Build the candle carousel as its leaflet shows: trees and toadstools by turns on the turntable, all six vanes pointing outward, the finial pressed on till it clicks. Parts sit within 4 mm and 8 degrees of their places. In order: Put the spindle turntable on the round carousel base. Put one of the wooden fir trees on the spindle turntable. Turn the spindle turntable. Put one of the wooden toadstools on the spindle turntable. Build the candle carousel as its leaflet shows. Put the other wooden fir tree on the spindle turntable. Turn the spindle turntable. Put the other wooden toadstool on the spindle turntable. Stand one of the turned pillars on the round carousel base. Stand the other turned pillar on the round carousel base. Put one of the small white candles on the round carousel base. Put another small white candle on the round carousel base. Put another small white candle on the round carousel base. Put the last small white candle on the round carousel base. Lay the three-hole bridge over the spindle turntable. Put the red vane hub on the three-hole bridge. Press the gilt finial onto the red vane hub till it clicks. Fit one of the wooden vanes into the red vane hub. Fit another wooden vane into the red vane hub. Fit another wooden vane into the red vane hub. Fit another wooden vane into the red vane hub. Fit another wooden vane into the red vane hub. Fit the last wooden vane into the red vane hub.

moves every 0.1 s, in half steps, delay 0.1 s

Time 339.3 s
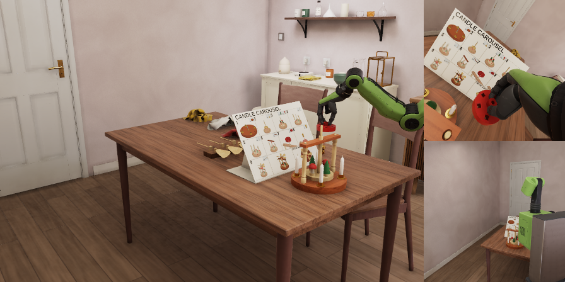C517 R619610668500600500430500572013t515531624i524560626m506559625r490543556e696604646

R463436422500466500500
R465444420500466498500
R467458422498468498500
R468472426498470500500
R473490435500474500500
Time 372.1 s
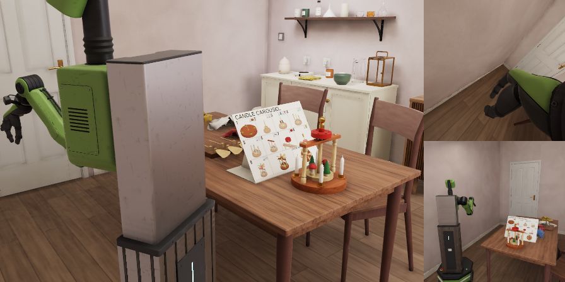C517 R326604598498600498420500560065t522529625i521564626m504653602r482644598e396604562

B538499476
B534499478
B530500482
R500498498 B526500485
B522500487
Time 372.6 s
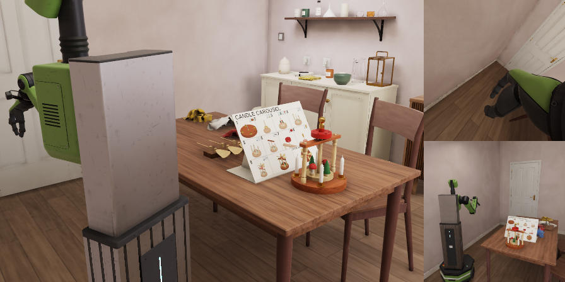C517 R320604619498600498426500567065t522529625i521564626m504653602r482644598e387604576

B518500488
B514500490
B510500492
B506500495
B503500496
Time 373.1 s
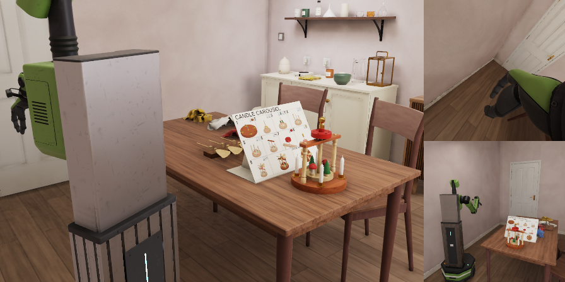C517 R317604628497600498429500570065t522529625i521564626m504653602r482644598e383604583

B504500493
B508500487
B514500481
B520500475
R498502502 B526499469
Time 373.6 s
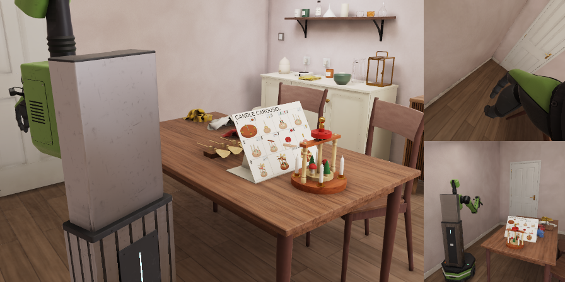C517 R320603633497600498431499573065t522529625i521564626m504653602r482644598e383604587

R500502502 B531499464
B536499459
B540499452
B545498444
B549498438
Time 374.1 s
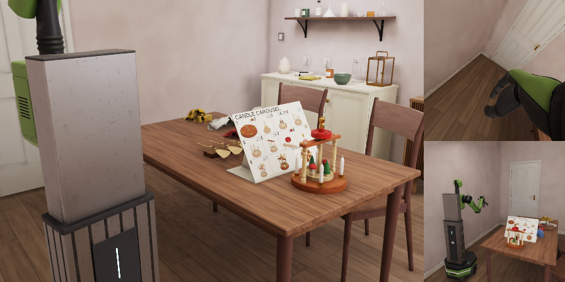C517 R327603658497600499443499582065t522529625i521564626m504653602r482644598e383604602

R502500502 B553497434
B556497430
R502500502 B560496426
B562496422
B565495419
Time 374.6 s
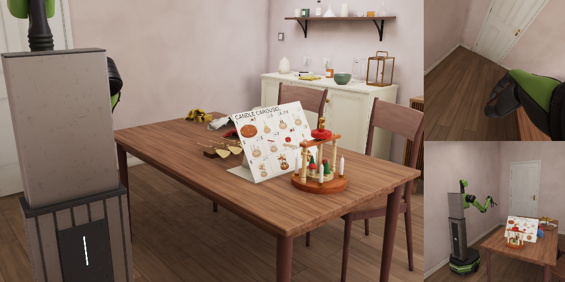C517 R349603695497600499465499594065t522529625i521564626m504653602r482644598e389604628

B566495418
B568495416
B568494415
B569494414
B569494415
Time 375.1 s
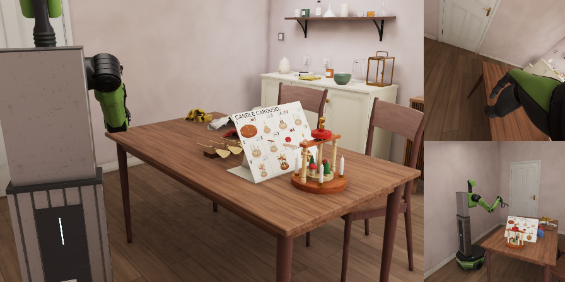C517 R388603732497600500495500600065t522529625i521564626m504653602r482644598e405604655

B568494417
B568494417
B566495420
B564495422
B562495424
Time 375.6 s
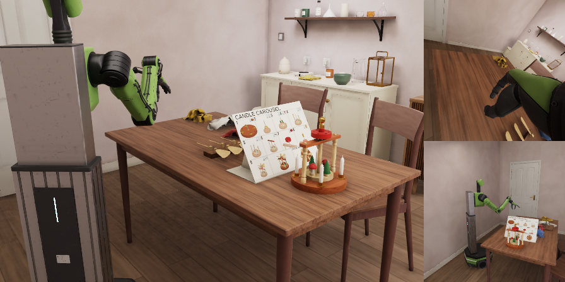C517 R437603756497600501527500596065t522529625i521564626m504653602r482644598e429604678

B559495428
B556496432
B552496436
B549496441
B545497447
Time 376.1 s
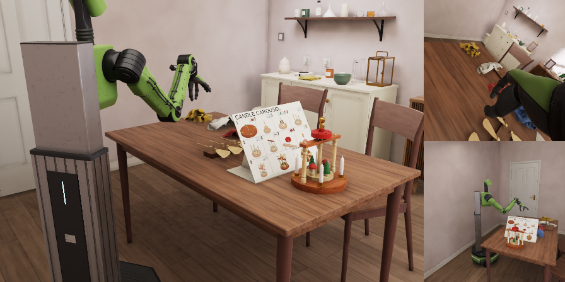C517 R487604764498600502554500584065t522529625i521564626m504653602r482644598e459604691

B540497454
R498500500 B535498459
B530498467
B525498474
B519499481
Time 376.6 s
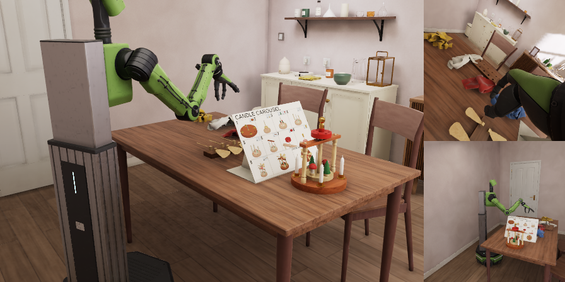C517 R515604761498600502566500575065t522529625i521564626m504653602r482644598e473604694

B514499488
R498498500 B508499492
R498498500
hold
hold
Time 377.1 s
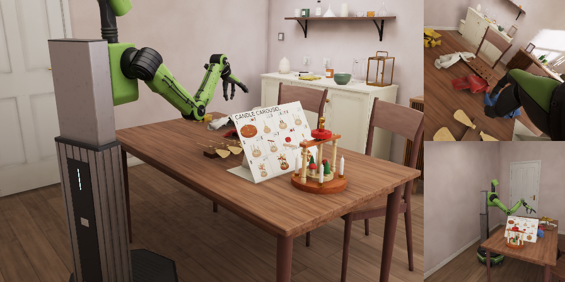C517 R523604761498600502570500572065t522529625i521564626m504653602r482644598e479604696

hold
hold
hold
hold
hold
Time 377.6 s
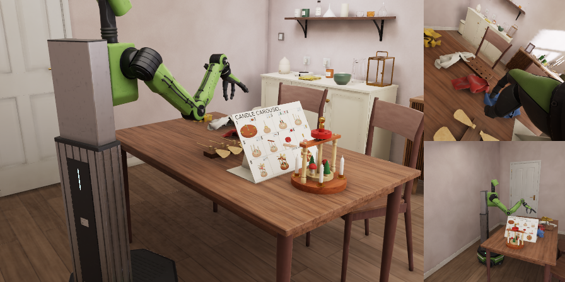C517 R523604761498600503570500572065t522529625i521564626m504653602r482644598e479604695

hold
R500502500 B500500500
R502516498500502502500
R505532493498504502500
R509548491499506504500
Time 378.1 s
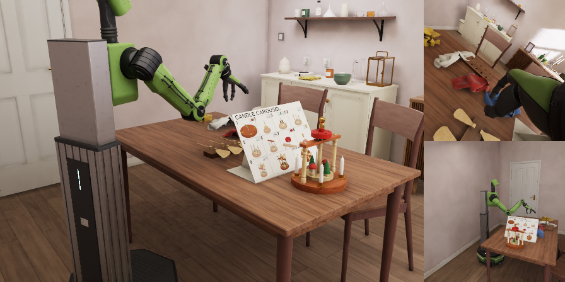C517 R524607760497600502571501570065t522529625i521564626m504653602r482644598e478605694

R511560488499508504500
R512574486499510504500
R514586484501510504500
R514592484500510502500
R512594482502510502500
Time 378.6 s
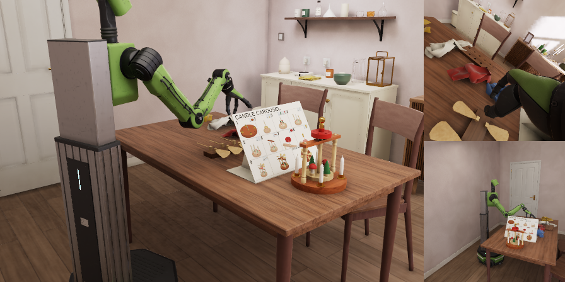C517 R527625757494600501576504565065t522529625i521564626m504653602r482644598e477611688

R510590483502510502500
R508582485500508502500
R504570487500506502500
R503558490
R501544492500502500500
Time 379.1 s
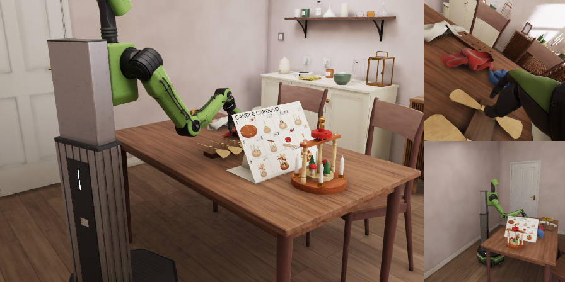C517 R529646753492600503581505559065t522529625i521564626m504653602r482644598e473617679

R499530496
R500516498
hold
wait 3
R500508502
R499518504502500500500
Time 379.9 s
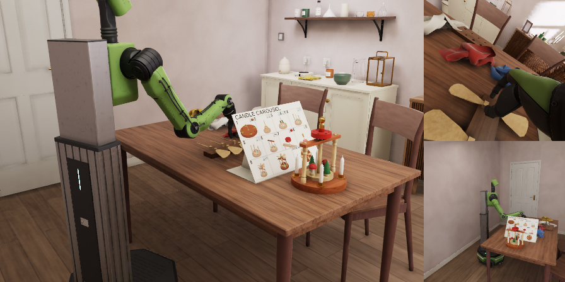C517 R529652752492600503581505559065t522529625i521564626m504653602r482644598e472619677

R498524502
R500524500
R500522500
R498516500
R498508500
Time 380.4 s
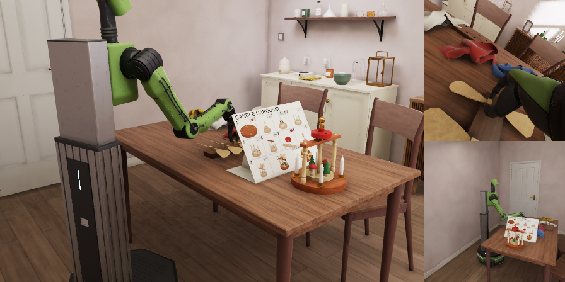C517 R529657752492600504581504559065t522529625i521564626m504653602r482644598e471619676

hold
hold
R500500500
Rt503491500i500496500
Rt501494500i500492498
Rt500514498i500492498
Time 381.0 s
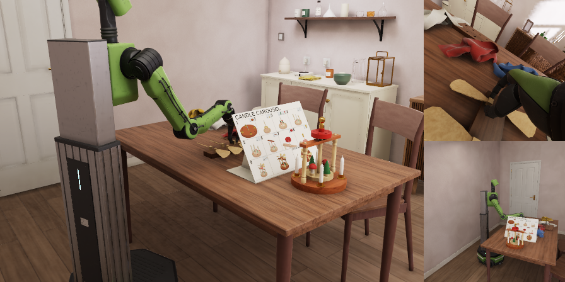C517 R529658752492600504581504559066t522527625i521563626m504653602r482644598e471620676

Rt499517498i500492497
Rt500515498i499492497
Rt500509498i499492497
Rt500510498
Rt499511497
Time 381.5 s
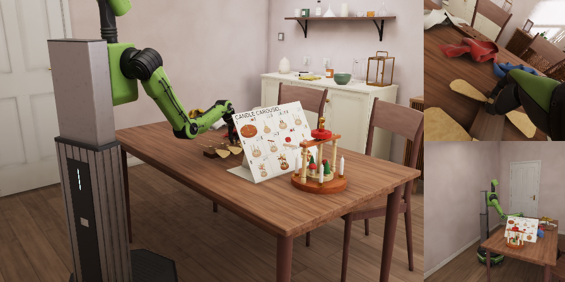C517 R529658752492600504581504559056t522535625i521558624m504653602r482644598e471620676

Rt499512497
Rt499512497
Rt499513496
hold
hold
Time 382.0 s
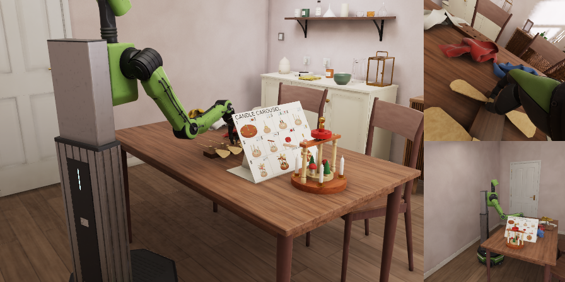C517 R529658752492600504581504559055t521536625i521558625m504653602r482644598e471620676

hold
R500490502
R500478502
R502470502
R502470500
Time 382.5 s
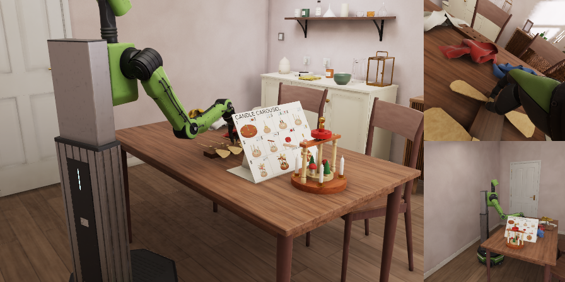C517 R529656753492600504581504559054t521537625i522559625m504653602r482644598e471619677

R500480500
hold
hold
hold
hold
R506484499500502500500
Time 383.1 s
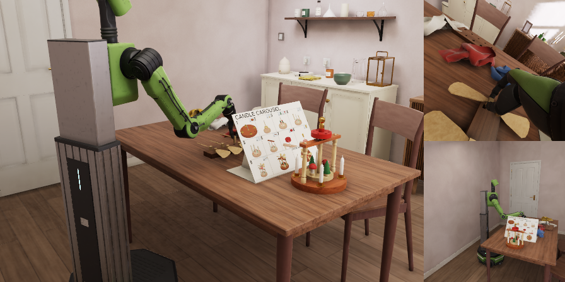C517 R529652753492600504581504559054t521537625i522560625m504653602r482644598e472619677

R514466496500504500500
R527452494500508500500
R537446489498512500500
R548434485500516500500
R554426481500518500500
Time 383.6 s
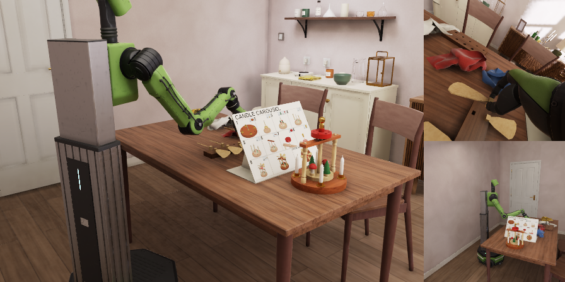C517 R535642751493600503585505552054t520537625i522560625m504653602r482644598e477616679

R559422476500520500500
R561422470498522500500
R560422466498524500500
R559422462500524498500
R559424456500524498500
